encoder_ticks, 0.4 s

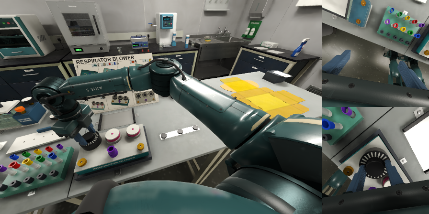R joints 95 -7 -96 70 -83 85 -162, 446 117 111, 1 1 -100, 85 -53 0, 44. L joints -7 115 18 104 116 -93 20, 373 424 265, 0 0 -100, 0 -100 0, 110. Torso joints 389. Base. Head -26 41. Camera 105 -37 475, 68 -33 -66, -43 -90 0
3127,1968,960,2840,1098,3016,208,44,1970,3354,2250,3226,3371,986,2271,110,389,0,0,2048,1755,2518

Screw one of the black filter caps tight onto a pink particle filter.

3128,1967,960,2841,1098,3016,208,31,1970,3354,2250,3226,3371,986,2271,110,389,0,0,2048,1756,2517
